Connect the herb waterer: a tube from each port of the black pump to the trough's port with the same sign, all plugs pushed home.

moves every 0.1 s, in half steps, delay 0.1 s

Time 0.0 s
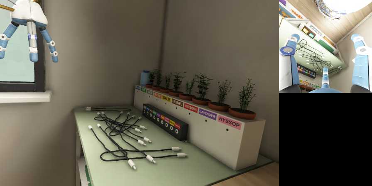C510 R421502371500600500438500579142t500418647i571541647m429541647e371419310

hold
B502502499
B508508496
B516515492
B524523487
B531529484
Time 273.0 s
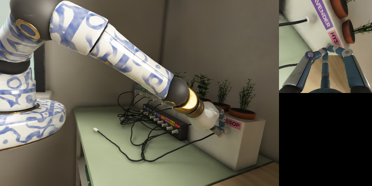C510 R571551379574552542566457438003t500497647i514508646m491504648e454481331

R498498502t500481498i502501500m493505498
Rt500476498i505503501m489508498
R494498499500500502500t500485499i506503500m489506498
R483492494497500505500t500498501m495503500
R469486494492498509500t500504502m500500501
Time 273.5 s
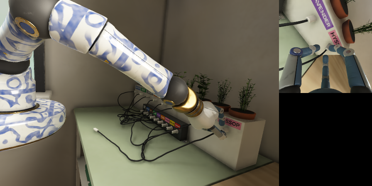C510 R570550378574553542566458438030t500474645i517510647m481512645e453480331

R446480503484494519500
R426476513475488532500
R409476524473480533500t500501500m501499500
R399480533473470531500e471412561
R396490540478460526500e472442535
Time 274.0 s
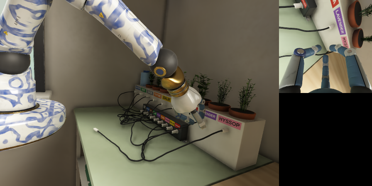C510 R550545381556574537581463454026t500479647i518510646m482511646e448456344

R399496547483450521500
R402502550487442516500
R402506550489438514500
R405508548490434510500
R407512546492430509500
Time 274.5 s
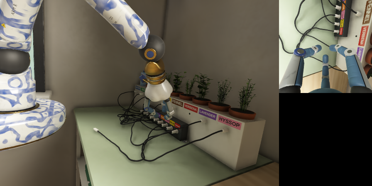C510 R522545393522587545596473504026t500479647i518510646m482511646e442446348

R407516546494430509500
R407518546494430507500
R407522546495430505500
R405526546495432505500
R403532544497436505500
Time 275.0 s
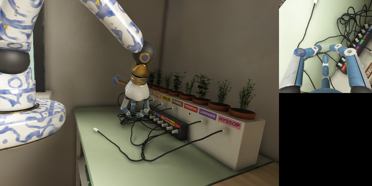C510 R496550405488590543575480563026t500479647i518510646m482511646e442446348

R401540543499442504500
R404550542503450505500e526524503
R410556539505460505500e533534499
R429558530507470506500e535536501
R448556524505480503500e535536507
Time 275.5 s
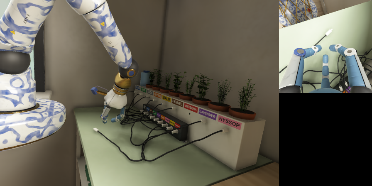C510 R469563416466588534539480590026t500479647i519510646m482511646e449451350

R470542518502490500500
R485526511498496500500
R493514505498498500500
hold
hold
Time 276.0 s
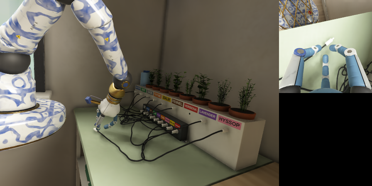C510 R463572420463587532532480593026t500479647i518510646m482511646e455457353

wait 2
R496504501
R493512505
R488522508
R486526509
R488522508
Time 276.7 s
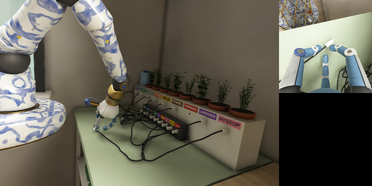C510 R461574421463587532532480593026t500479647i518510646m482511646e457458354

R495514505500498498500
hold
R500502500500500500500
hold
hold
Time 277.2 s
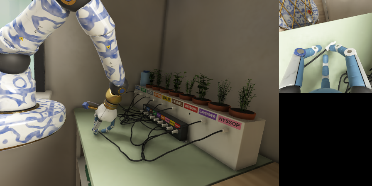C510 R460578422463587532531479593026t500479647i518510646m482511646e458460355

Ri509506500m509495500
Rt500515499i512508500m515491498
Rt500522496m517490495
Rm511494495
Rt500510497m504497497
hold
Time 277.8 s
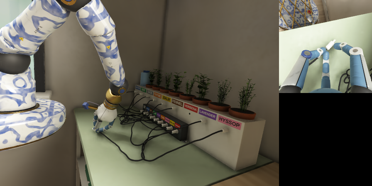C510 R460578422463587532531479593016t500494646i530518646m495506645e458460355

Ri501500500
hold
hold
Rt500491500m492501501
Rt500490500
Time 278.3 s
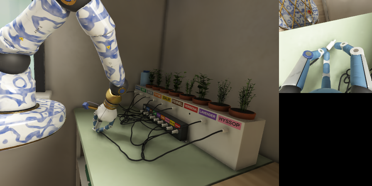C510 R460578422463587532531479593017t500496646i531518646m494507645e458460355

Rt500491501
hold
hold
Rt500499500
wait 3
R498502500
R496506499502500500500
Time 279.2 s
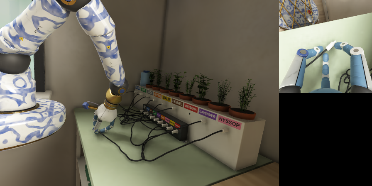C510 R460578422463587532531479593028t500485647i531518646m487508646e458460355

hold
Rm500499501
Rt500497502m499498501
Rt500496502
Rt500495503m497498502
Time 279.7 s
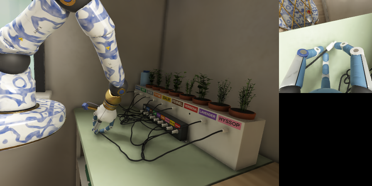C510 R459578422463587533531479593027t500486646i531518646m488508646e459461354

Rt500494503m496498501
Rt500508500m506494498
Rt500517497m515489493
Rt500524493
Rt500524490
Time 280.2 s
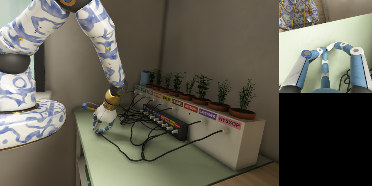C510 R459578422463587532531479593019t500493647i531518646m492505647e459461354

Rt500522486
Rt500506494
Rt500499497
Rt500498498
Rt500500498
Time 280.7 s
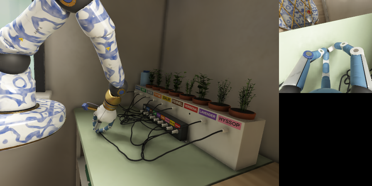C510 R459579422463587533531479593017t500495646i531518646m493505646e459461354

Rt500502499
hold
hold
Rt500505497m511492493
Rt500494499i489494500m500500498
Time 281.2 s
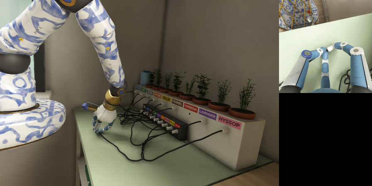C510 R459578422463587533531479593018t500493646i531518646m493503646e459461354

R500498500500506500500t500483500i487493500m486509500
R498498502500514498500t500482500m485511500
R498496502500520498500t500485501
R498496502500524498500t500489501m494504501
R498498500500524498500t500505498i490494495m510494496
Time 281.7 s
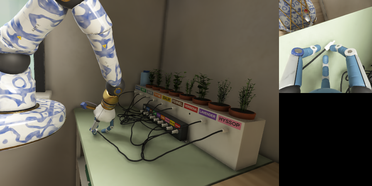C510 R459578422468587537541478588031t500475646i519511646m480512646e457459354

R496498499502518498500t500525489i473484481m530482481
R498498500502510500500t500538477i461477463m542476462
R500498500500504500500t500532478i468481466m534480465
Rt500488508i513510510m487510509
Ri514510510
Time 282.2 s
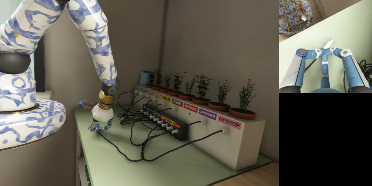C510 R459577422473587541551477583000t500492639i505501638m495501638e455457352

hold
Rt500496501i507505503
hold
Rt500500499
Rt500499500
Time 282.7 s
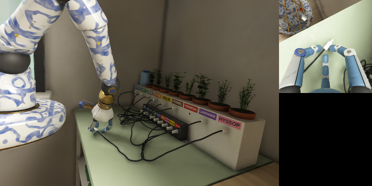C510 R459577422473587541551477583025t500480646i518510647m482511647e455457352

R500500500500498500500
R500502500500492500500
R500504500500486500500
R500506500500480500500
R500506500500480500500
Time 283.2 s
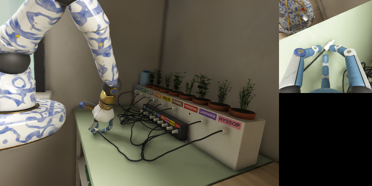C510 R459578422470587538545477587025t500480646i518511647m482511647e456458353

R500508500500486500500t500498501
R498508500500490500500
Rt500496502m498499501
Rt500495502m497499501
Rt500494502
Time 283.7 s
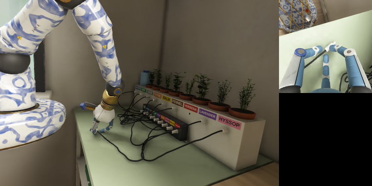C510 R458578422466587535536477591023t500482645i518511647m484511646e457459354

Rt500493503m496498502
hold
Rt500492504m495498502
R500504500t500492503
R500500500m494499501
R500500500t500491503
R500500500m495500501
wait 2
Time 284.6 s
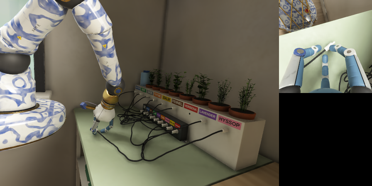C510 R459578422466587535536477591026t500479647i518511647m481509646e457459354

Rt500508500i508505500m508498500
Rt500524496i513507500m517493497
hold
hold
hold
hold
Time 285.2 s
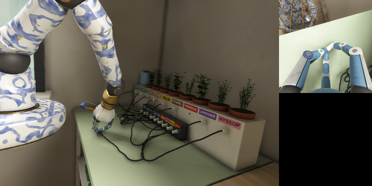C510 R459578422466587535536477591016t500496646i529517647m492507646e457459354

hold
hold
hold
Rt500493501m498499500
Rt500492501m497499500
Rt500493501
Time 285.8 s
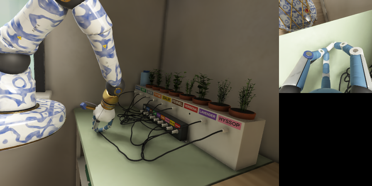C510 R459578422466587535536477591018t500496646i531518647m491507647e457459354

Rm498500500
Rt500498500
Rt500499500
hold
hold
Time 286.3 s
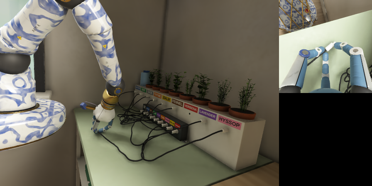C510 R459578422466587535536477591024t500488646i531518647m489506647e457459354

hold
R500502498
R501502496
hold
hold
hold
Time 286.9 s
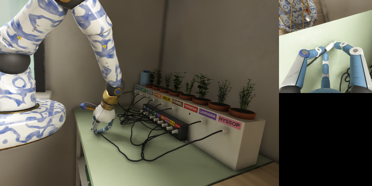C510 R459578421466587535536477591024t500488646i531518647m489506647e457459353

Rt500507498m509495496
hold
hold
hold
hold
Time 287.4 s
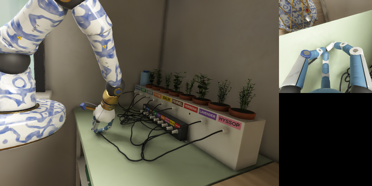C510 R459578421466587535536477591019t500492646i531518647m492505646e457459353

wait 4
R500484500500504502500
R504462499500508500500
R515432497496514497500
R529410496492522498500
R548406493494536501500
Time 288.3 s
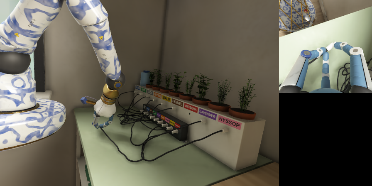C510 R461570421469588536541478588019t500492646i531518647m492505646e451453353

R566414489498552502500
R575430485502564502500
R581444484505570503500e461478490
R583458482507574504500
R584470480508578502500
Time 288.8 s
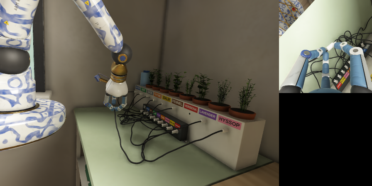C510 R479548418489589545579481558019t500492646i531518647m492506646e436439353

R584478480508578500500
R584484480509576498500
R589492481509574496500
R595498483509570494500
R603506486508564491500
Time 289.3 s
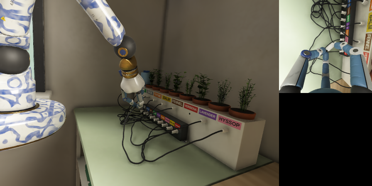C510 R504543413524585547597479489019t500492646i531518647m492506646e433436356

R606512491504556491500
R608518500502544490500
R606520509500534488500
R593520515498522489500
R576518519498512491500
